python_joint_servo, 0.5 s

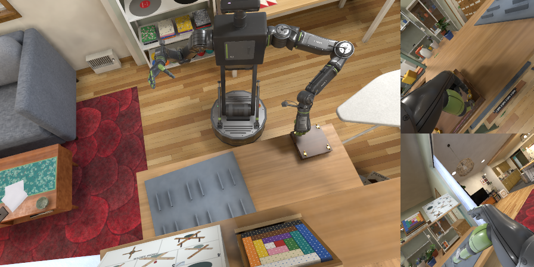R joints -24 27 72 143 86 -49 58, 315 -397 1212, 79 61 -8, 60 -73 32, 96, tips 15 -12 123, 21 106 124, 4 106 125, -13 107 122, -28 104 102. L joints 83 72 -101 114 49 -52 59, 477 324 911, 0 0 -100, -100 -1 0, 7, tips 16 -32 124, 15 -64 126, 7 -43 74, -10 -40 67, -22 -39 59. Torso joints 442. Base. Camera 1061 -10 2226, -39 -15 -91, -7 99 -14
right.servo_j([-0.423, 0.469, 1.262, 2.487, 1.501, -0.848, 1.008])
right.gripper.move(0.096)
right.move_thumb(0.015, -0.012, 0.123)
right.move_index(0.021, 0.106, 0.124)
right.move_middle(0.004, 0.106, 0.125)
right.move_ring(-0.013, 0.107, 0.122)
right.move_little(-0.028, 0.104, 0.102)
left.servo_j([1.454, 1.265, -1.755, 1.995, 0.854, -0.903, 1.023])
left.gripper.move(0.007)
left.move_thumb(0.016, -0.032, 0.124)
left.move_index(0.015, -0.064, 0.126)
left.move_middle(0.007, -0.043, 0.074)
left.move_ring(-0.010, -0.040, 0.067)
left.move_little(-0.022, -0.039, 0.059)
torso.move(0.442)
base.move(0.000, 0.000, 0.000)

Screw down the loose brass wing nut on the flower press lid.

right.servo_j([-0.423, 0.468, 1.261, 2.487, 1.502, -0.847, 1.006])
left.servo_j([1.475, 1.287, -1.761, 1.775, 1.628, -0.662, -0.233])
left.gripper.move(0.005)
left.move_thumb(0.014, -0.032, 0.124)
left.move_index(0.016, -0.060, 0.125)
left.move_middle(0.007, -0.043, 0.073)
left.move_ring(-0.010, -0.040, 0.066)
left.move_little(-0.021, -0.040, 0.059)
